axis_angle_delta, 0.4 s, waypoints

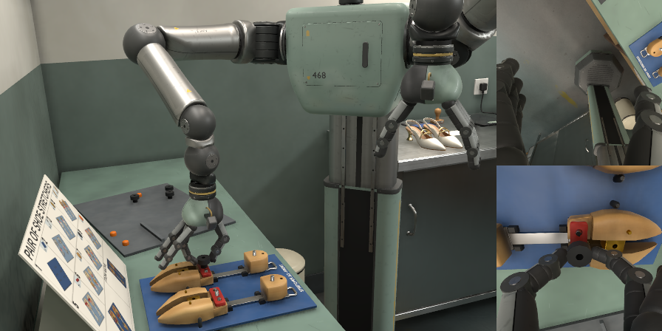R 490 -210 918, 5 -3 -100, 76 -65 6, 23, tips 0 -21 144, 23 98 133, 0 20 146, -23 98 133. L 499 256 1207, 0 0 -100, 0 -100 0, 126, tips 0 76 145, 23 -74 147, 0 -74 147, -23 -74 147. Base. Camera 1325 354 1429, -85 -45 -29, -45 89 -4

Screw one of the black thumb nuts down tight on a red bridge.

right position: 0.0 0.0 0.1; rotation: 0.00 0.00 -1.00 43.2; gripper: 0.8; thumb: 0.0 2.1 -0.8; index: 0.0 -0.9 0.7; middle: 0.0 -3.0 -1.4; ring: 0.0 -0.9 0.7
left position: 0.0 0.0 0.0; rotation: 0.04 -1.00 -0.01 0.1
base: 0.0 0.0 0.0
